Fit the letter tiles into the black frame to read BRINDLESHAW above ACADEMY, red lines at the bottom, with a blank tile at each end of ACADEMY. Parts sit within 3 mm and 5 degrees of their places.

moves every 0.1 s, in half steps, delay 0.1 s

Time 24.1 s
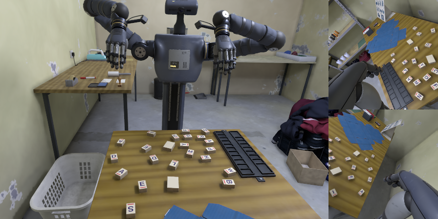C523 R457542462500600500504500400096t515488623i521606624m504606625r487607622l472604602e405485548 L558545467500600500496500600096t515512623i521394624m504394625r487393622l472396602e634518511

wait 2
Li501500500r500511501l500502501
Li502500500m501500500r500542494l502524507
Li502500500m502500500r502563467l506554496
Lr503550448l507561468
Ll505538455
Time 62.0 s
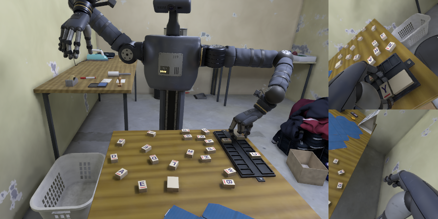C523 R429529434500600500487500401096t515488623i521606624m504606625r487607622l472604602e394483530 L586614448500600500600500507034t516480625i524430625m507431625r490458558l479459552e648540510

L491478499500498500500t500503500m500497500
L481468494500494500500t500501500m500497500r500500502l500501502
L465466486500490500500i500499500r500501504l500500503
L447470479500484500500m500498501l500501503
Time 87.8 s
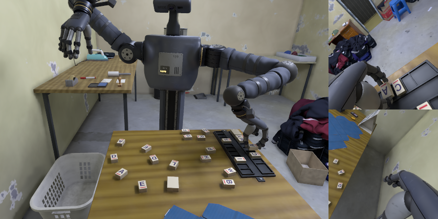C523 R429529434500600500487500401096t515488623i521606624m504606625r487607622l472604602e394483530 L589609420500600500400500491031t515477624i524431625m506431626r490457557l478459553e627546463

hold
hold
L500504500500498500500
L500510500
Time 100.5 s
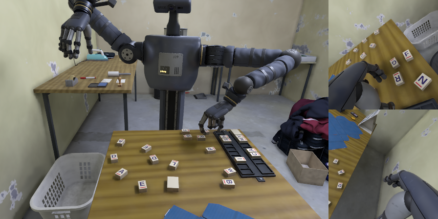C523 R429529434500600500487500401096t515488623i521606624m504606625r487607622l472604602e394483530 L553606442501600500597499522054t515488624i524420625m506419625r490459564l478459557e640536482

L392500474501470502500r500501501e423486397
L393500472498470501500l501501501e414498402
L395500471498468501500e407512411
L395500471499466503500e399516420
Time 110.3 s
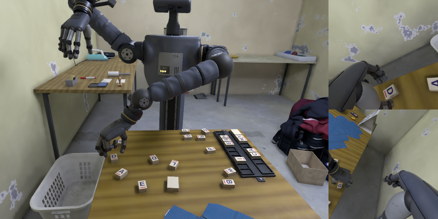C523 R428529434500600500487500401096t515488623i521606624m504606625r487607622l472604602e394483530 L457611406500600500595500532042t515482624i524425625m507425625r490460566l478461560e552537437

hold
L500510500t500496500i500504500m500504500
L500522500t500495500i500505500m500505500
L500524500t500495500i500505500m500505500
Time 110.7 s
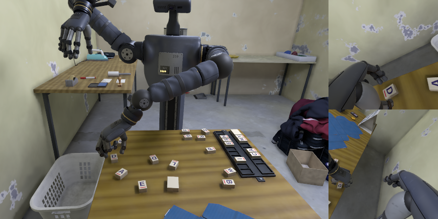C523 R428529434500600500487500401096t515488623i521606624m504606625r487607622l472604602e394483530 L457612406500600500595500532038t515480624i524427625m507427625r490460566l478461560e552537437

L500520500t500496500i500505500m500505500
L500512500t500496500i500505500m500505500
L500506500t500496500i500505500m500505500
Lt500496500i500505500m500505500
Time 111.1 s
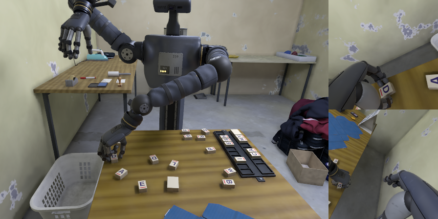C523 R428529434500600500487500401096t515488623i521606624m504606625r487607622l472604602e394483530 L457616405500600500595500532027t515475624i524433625m507433625r490460566l478461560e551540437

Lt500496500i500505500m500505500
L500494500t500496500i500505500m500505500
L503488501t500498500i499501500m500501500
L510478503500496500500t500493498i499502499m500502498r500499499l501499499e508472499
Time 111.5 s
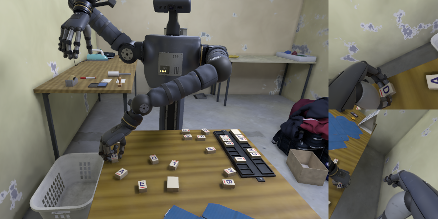C523 R428529434500600500487500401096t515488623i521606624m504606625r487607622l472604602e394483530 L457616405500600500595500532021t515473625i524437626m507437626r490460566l478461560e551540437

L520470503500492500500t501491498r500500497l501500497e518460497
L539466502500488500500t501491498i499505499m499505499l501500497e535450497
L558468506500482500500m499505499r500500497e552452497
L576474510500474500500r500500497l500500497e576472497
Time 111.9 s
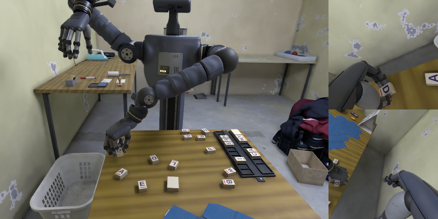C523 R428529434500600500487500401096t515488623i521606624m504606625r487607622l472604602e394482530 L464609406500600500592500539019t515472624i524437626m506437626r490460563l479461557e555532437

L592476510500470500500t500492498r500500497e594482501
L598482510501468502500e592482506
L600488511502466499500r500499498l500499498e588482512
L600494511502466499500e585486517
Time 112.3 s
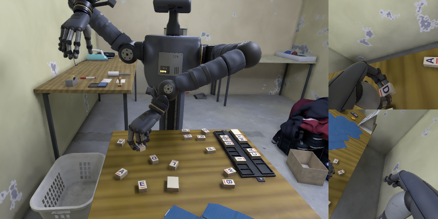C523 R429529434500600500487500401096t515488623i521606624m504606625r487607622l472604602e394483530 L484605409499600499581501559019t515472624i523438626m506438626r490460560l479461554e574526437

L600500511502466499500e582494520
L602502511502464499500r499499499l500499499e582500525
L602500511500464500500e581502529
L602500511499466498500e581504534
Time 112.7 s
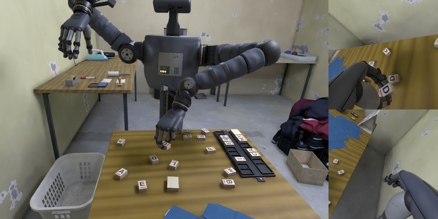C523 R428529434500600500487500401096t515488623i521606624m504606625r487607622l472604602e394483530 L506604411499600500562501579019t515472624i523438626m506438626r490459558l478459553e594525442

L600500511501466497500e574504536
L601502513502466499500e574506543
L601502513502466499500e573506547
L602500511502466499500e571508552
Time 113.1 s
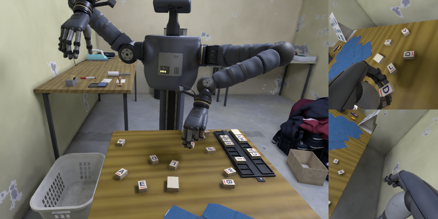C523 R428529434500600500487500401096t515488623i521606624m504606625r487607622l472604602e394483530 L529605414499600500539500592019t515472624i523438626m506438626r490459558l478459552e611526450

L602500511499466498500e566508556
L600500511499466498500e566510561
L598500510502468499500e560514563
L593506510502470499500e550512560
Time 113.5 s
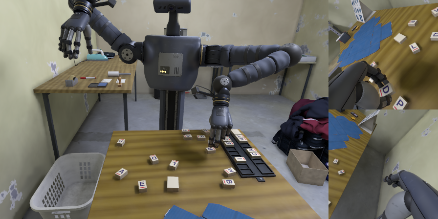C523 R429529434500600500487500401096t515488623i521606624m504606625r487607622l472604602e394483530 L552604416499600500514500599019t515472624i523438626m506438626r490459558l478459552e627529463

L583514510499472498500e542526555
L565516508499478498500e532532546
L547518506500484500500
L529514502500490500500
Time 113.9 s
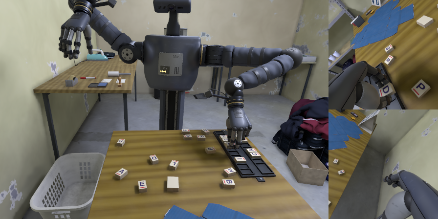C523 R429529434500600500487500401096t515488623i521606624m504606625r487607622l472604602e394483530 L568607418500600500495500600019t515472624i523438626m506438626r490459558l478459552e637534476

L515512501502494499500
hold
hold
L500500500
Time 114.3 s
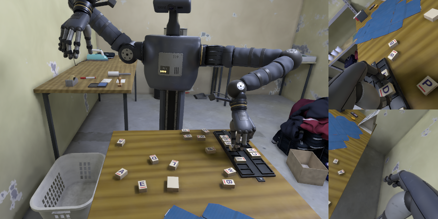C523 R428529434500600500487500401096t515488623i521606624m504606625r487607622l472604602e394483530 L571609419500600501491499600019t515472624i523438626m506438626r490459558l478459552e638535478

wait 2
L500504500498502501500
L499510498
L500514500500502500500
L500514500
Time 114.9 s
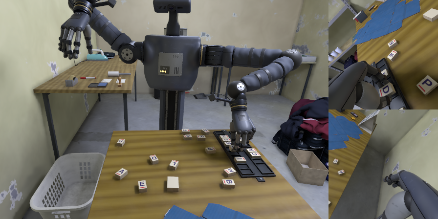C523 R429529434500600500487500401096t515488623i521606624m504606625r487607622l472604602e394483530 L572611418500600500492500600019t515472624i523438626m506438626r490459558l478459552e638536479

L500512500
L500512500
L500510500
L500508500
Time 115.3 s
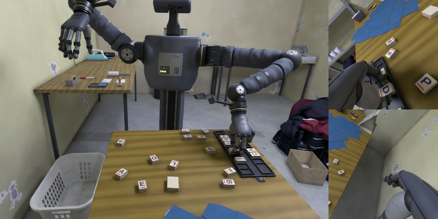C523 R429529434500600500487500401096t515488623i521606624m504606625r487607622l472604602e394483530 L571613418500600500492500600019t515472624i523438626m506438626r490459558l478459552e638537478

hold
hold
Lt500494499i500503499m500503499r500499499
L501500502t500498500i500501500m500501500r500499500
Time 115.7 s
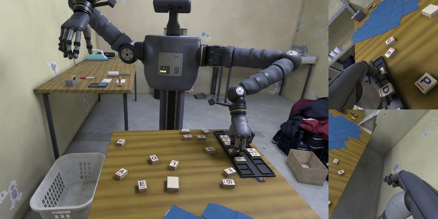C523 R428529434500600500487500401096t515488623i521606624m504606625r487607622l472604602e394483530 L571614418500600500492500600019t515472624i523438626m506438626r490459558l478459552e638537477

Lt500501500i500499500m500499500r500501500
L500498500t500502500i500498500m500498500r500501500
L500494500t500503500i500497500m500497500
L499488498t500504500i500495500m500496500
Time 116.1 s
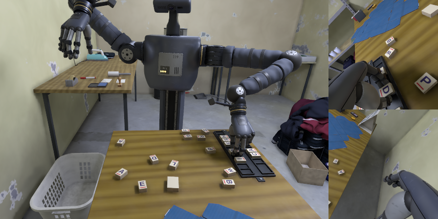C523 R429529434500600500487500401096t515488623i521606624m504606625r487607622l472604602e394483530 L572614418500600500492500600022t515474625i524436626m506436626r490459558l478459552e638537478

L497478493500498500500t500509500i500489500m500489500r500500502l500501503
L494470485500494500500t500506500l500501504
L487466471500490500500r500501506l500501503
L479470455500484500500
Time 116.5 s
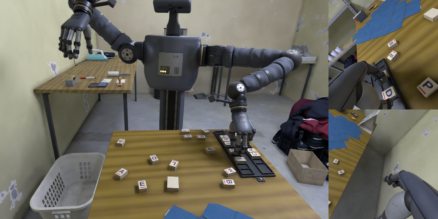C523 R429529434500600500487500401096t515488623i521606624m504606625r487607622l472604602e394483530 L571611417500600500491500600037t514480625i524428626m506429626r490459559l478460554e637536477

L473484440500478500500r500500504l501500502e452476435
L469498430500476500500r500500502e441482428
L467506429499476498500r500500502
L470514437500478500500l500500502
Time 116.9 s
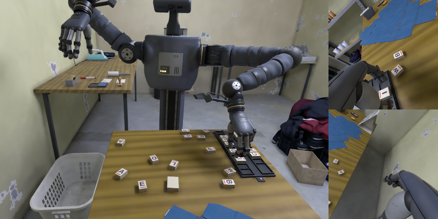C523 R429529434500600500487500401096t515488623i521606624m504606625r487607622l472604602e394483530 L566606404500600500475500597042t514482625i524425626m506425626r490460565l479460557e628532464

L477516449500482500500
L484516463500486500500
L491514476498492501500
L495512487498496501500
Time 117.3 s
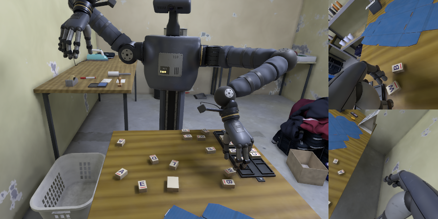C523 R428529434500600500487500401096t515488623i521606624m504606625r487607622l472604602e394483530 L560609393500600501462499592042t514482625i524425626m506425626r490460566l478460559e617533454

hold
hold
hold
L500500500
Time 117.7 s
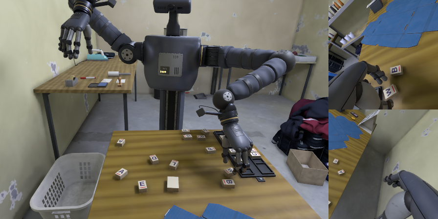C523 R429529434500600500487500401096t515488623i521606624m504606625r487607622l472604602e394483530 L559611391500600500460500592042t514482625i524425626m506425626r490460566l478460559e615534452

Lt501495500i500506500m500505500
L500510500t501494500i500507500m500506500
L502522499t500494500i500507500m500506500
L502524499500498500500t500495500i500507500m500506500
L500520500t500495500i500507500m500506500e488504492
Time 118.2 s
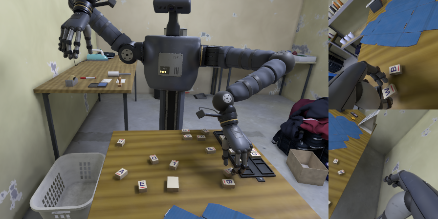C523 R428529434500600500487500401096t515488623i521606624m504606625r487607622l472604602e394483530 L560613391500600500460500592031t515477625i524431626m506430626r490460566l478460559e615535452

L500512500t500495499i500507499m500506499
L500506500t500494499i500507499m500506499
Lt500499500i500502500m500506500
L500500500t500496499i499503499m500501499
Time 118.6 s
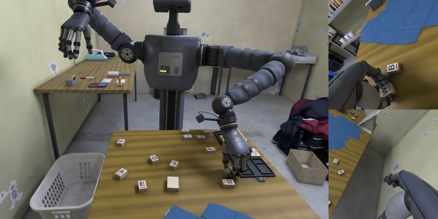C523 R428529434500600500487500401096t515488623i521606624m504606625r487607622l472604602e394483530 L560616391500600500459500591020t515473625i524438626m506437625r490460566l478460559e614536451

L500498500t501491498i499504499m500502499r500500497l501500498
L500492500
L500482500t501491498i500505499m500503499r500500497l501500497
L500474500m500504498r500500497
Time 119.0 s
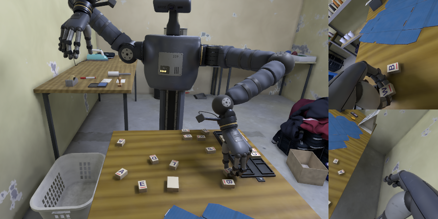C523 R429529434500600500487500401096t515488623i521606624m504606625r487607622l472604602e394483530 L560616391500600500459500591020t515472624i524438626m506437626r490460564l479460557e614536451

L500476500l500500498
L500484500i499505498r500500497l500500498
L500492500
Lm500503499r500499498l500499498
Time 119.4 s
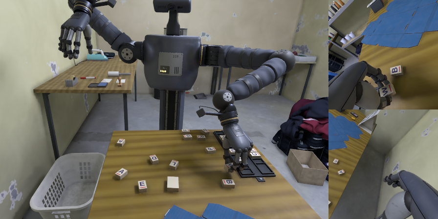C523 R429529434500600500487500401096t515488623i521606624m504606625r487607622l472604602e394483530 L560611391500600500459500591019t515472624i524439626m506437625r490460561l479460555e615534452

hold
hold
L501486502500504500500r500499498l500499499
L500472506500508500500
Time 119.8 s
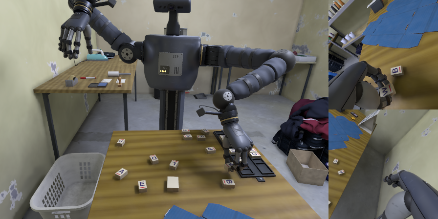C523 R429529434500600500487500401096t515488623i521606624m504606625r487607622l472604602e394483530 L560611391500600500459500591019t515472624i524439626m506437625r490459559l479459553e615534452

L500470511500514500500
L502478516500520500500
L503486520500528500500
L504496522500532500500e527492526
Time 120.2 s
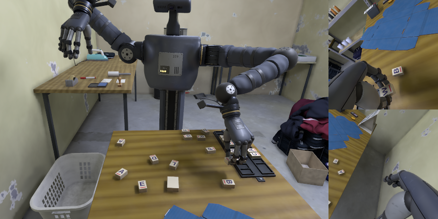C523 R428529434500600500487500401096t515488623i521606624m504606625r487607622l472604602e394483530 L560605393500600500469500595019t515472624i524439626m506437625r490458557l478458552e619532456

L505500524500536500500
L503500525500538500500
L504500526500536500500
L504500526500536500500
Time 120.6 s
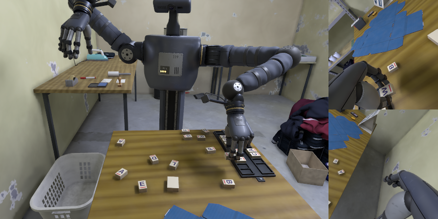C523 R428529434500600500487500401096t515488623i521606624m504606625r487607622l472604602e394483530 L560605398500600500496500600019t515472624i524439626m506437625r490458557l478458552e626531462

L504500526500538500500
L504500526500538500500
L504500526500536500500
L504500526501536502500
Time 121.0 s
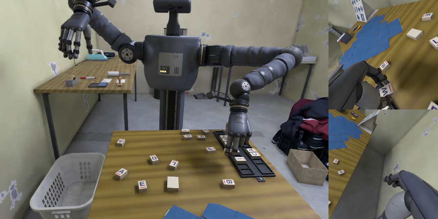C523 R429529434500600500487500401096t515488623i521606624m504606625r487607622l472604602e394483530 L561604404500600500524500597019t515472624i524439626m506437625r490458557l478458552e632532470

L503498525500538500500t502491498r500499500e516494526
L503498525500538500500
L504500526500536500500
L504500526502536499500
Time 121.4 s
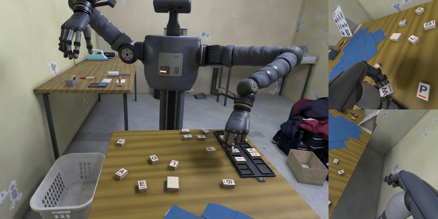C523 R429529434500600500487500401096t515488623i521606624m504606625r487607622l472604602e394483530 L562604409500600500551500586019t515472624i524438626m506437625r490458557l478458552e636532476

L504500526502538499500e515512522
L504502526500538500500
L505502526500538500500
L503498525500538500500
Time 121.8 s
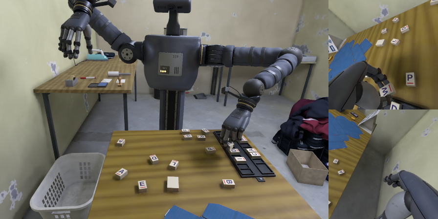C523 R429529434500600500487500401096t515488623i521606624m504606625r487607622l472604602e394483530 L562605415500600500573500569019t516472624i524438626m506437625r490458557l478458552e639534481

L503500525500538500500
L504500526500538500500
L504500526500538500500
L504500526500538500500
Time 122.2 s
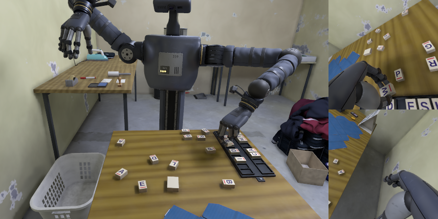C523 R428529434500600500487500401096t515488623i521606624m504606625r487607622l472604602e394483530 L563604420500600500587500548019t516472624i524438626m506437625r490458557l478458552e641535483

L504500526500538500500
L504500526500538500500
L503500525500538500500
L503500525500538500500
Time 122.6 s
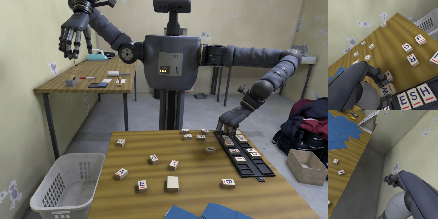C523 R429529434500600500487500401096t515488623i521606624m504606625r487607622l472604602e394483530 L564604427500600500598501518019t516472624i524438626m506437625r490458557l478458552e641536484

L504500526500538500500
L504500526499538498500e495492491
L504502526501536497500
L503500525502536499500
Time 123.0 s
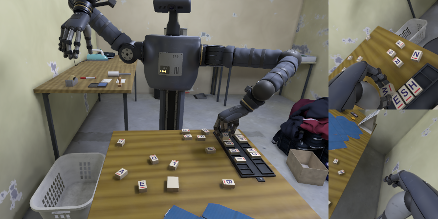C523 R429529434500600500487500401096t515488623i521606624m504606625r487607622l472604602e394483530 L565605433500600499599500489019t516472624i524438626m506437625r490458557l478458552e640536482

L503500525500538500500
L504500526500538500500
L502500527502536499500
L503498525500536500500
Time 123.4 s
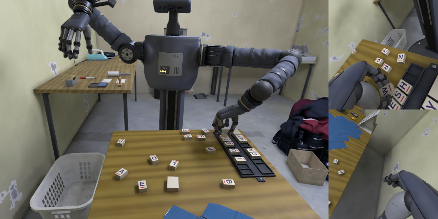C523 R429529434500600500487500401096t515488623i521606624m504606625r487607622l472604602e394483530 L565605438500600499593500464019t516472624i524438626m506437625r490458557l478458552e639536480

L503500525500538500500
L504500526502538499500
L504500526502536499500
L503500525500536500500e490492485
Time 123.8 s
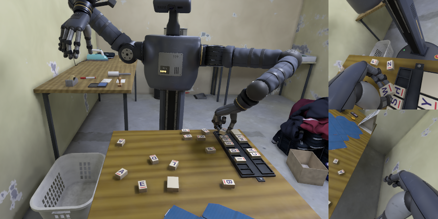C523 R429529434500600500487500401096t515488623i521606624m504606625r487607622l472604602e394483530 L566604444500600500577500436019t516472624i524438626m506437625r490458557l478458552e637536477

L503500525500538500500
L504500526500538500500
L502500527500536500500
L502500527500536500500
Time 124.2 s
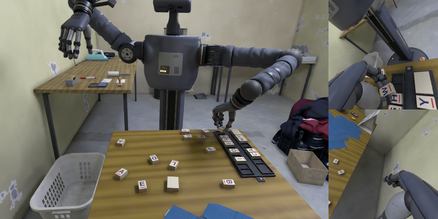C523 R428529434500600500487500401096t515488623i521606624m504606625r487607622l472604602e394482530 L567605450500600500556500417019t516472624i524438626m506437625r490458557l478458552e636535474

L504500526500538500500
L503500525502536499500
L502506523502534499500e490494485
L503512520499530498500e487492483
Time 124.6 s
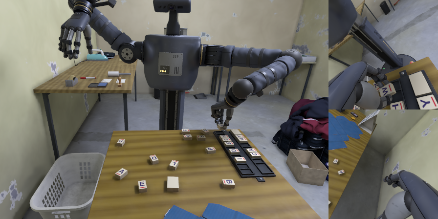C523 R429529434500600500487500401096t515488623i521606624m504606625r487607622l472604602e394483530 L567605456500600500530500405019t516472624i524438626m507437625r490458557l478458552e634535471

L502516516499524498500e491498486
L501518515500518500500
L501514508500510500500
L501510504500506500500
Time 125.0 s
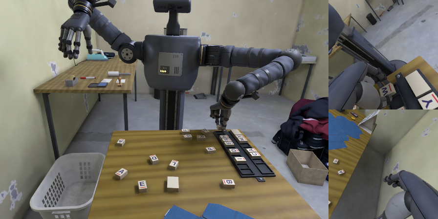C523 R428529434500600500487500401096t515488623i521606624m504606625r487607622l472604602e394483530 L568608459500600500512500401019t516472624i524438626m506437625r490458557l478458552e632535468

L501506502
hold
hold
L498506501500496500500
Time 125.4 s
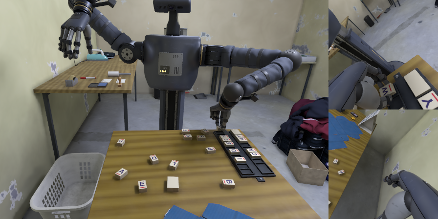C523 R429529434500600500487500401096t515488623i521606624m504606625r487607622l472604602e394483530 L568609460500600500509500400019t516472624i524438626m507437625r490458557l478458552e631535468

L497510503500492500500
L499512503
L500514500
L500514500
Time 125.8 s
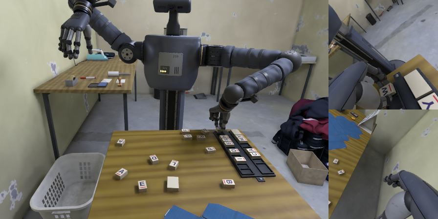C523 R429529434500600500487500401096t515488623i521606624m504606625r487607622l472604602e394483530 L567612460500600500512500401019t516472624i524438626m506437625r490458557l478458552e631536468

L500512500
L500510500
L500508500
hold
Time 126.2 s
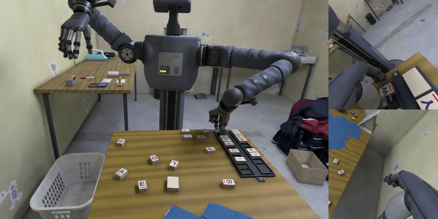C523 R428529434500600500487500401096t515488623i521606624m504606625r487607622l472604602e394483530 L567614460500600500512500401019t516472624i524438626m506437625r490458557l478458552e631537467

hold
Lt501496499i499502499m500502499
L502500499t500499500i500501500m500501500
Lt500501500i500499500m500498500
L500498500t500503500i500497500m500497500
L500494500t500504500i500496500m500496500
L500488500t500507500i500490500m500492500r500500502l500500502
L496478501500498500500t500514500i500483500m500485500r500500503l500502504
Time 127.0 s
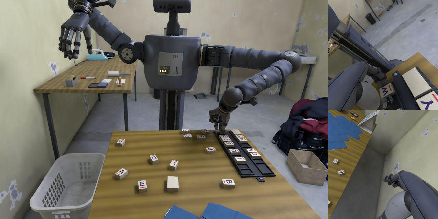C523 R429529434500600500487500401096t515488623i521606624m504606625r487607622l472604602e394483530 L567614460500600500512500401026t515476625i524435626m507434625r490458557l478458552e631537468

L490470502500494500500t500510500i500486500r500500504l500501503
L482468503500488500500r499500504l501502503
L474470505500484500500r500500502l501501503
L466484506500478500500r500500502
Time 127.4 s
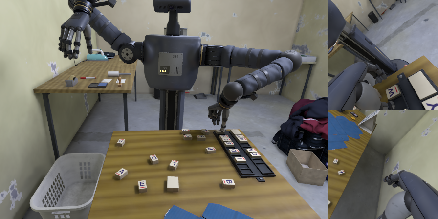C523 R429529434500600500487500401096t515488623i521606624m504606625r487607622l472604602e394483530 L565608461500600500517500401052t515487625i524419626m507420625r490458562l478460556e632535468

L460498507500474500500r500500502l500500502
L460508507501474502500e492498490
L462514508501476502500r500501501l500500501
L470516505500482500500r500501501
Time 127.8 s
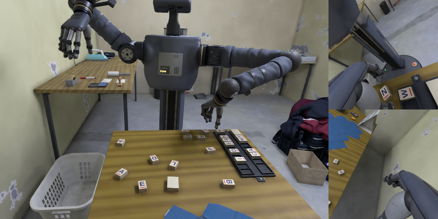C523 R429529434500600500487500401096t515488623i521606624m504606625r487607622l472604602e394483530 L557607462500600500535500406053t515488625i524419626m507419625r490458564l479461559e630535467

L480518503500486500500
L488516502r500501501
L493512503500496500500
hold
